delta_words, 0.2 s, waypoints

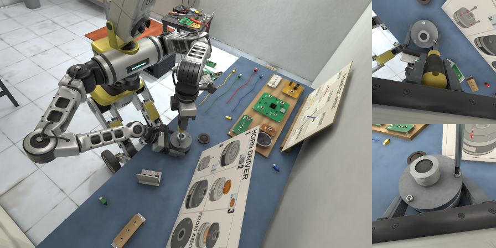R 49 733 494, 86 50 8, 9 0 -100, 92. L 43 544 457, 0 100 0, 17 0 -99, 32. Base. Camera 1538, 8 77 64, 99 -10 0

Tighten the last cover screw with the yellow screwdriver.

R tipaway 0 close 4 L up 1 near 2 ccw 30 close 15 B500500500
